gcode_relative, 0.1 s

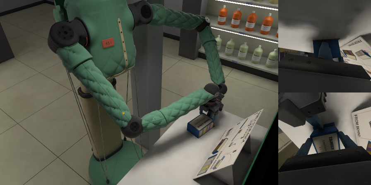R 581 353 925, 0 6 -100, 100 -5 0, 90. L 570 386 875, 19 -72 -67, 95 -2 30, 0. Base. Camera 1106 -621 1937, -61 50 -62, 66 75 -4

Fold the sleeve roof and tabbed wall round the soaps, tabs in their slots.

T1 G91 G1 X0.3 Y0.0 Z-1.0 A0.0 B0.0 C0.0 S79.0
T2 G91 G1 X0.0 Y0.5 Z-0.7 A0.0 B0.0 C0.0 S0.3
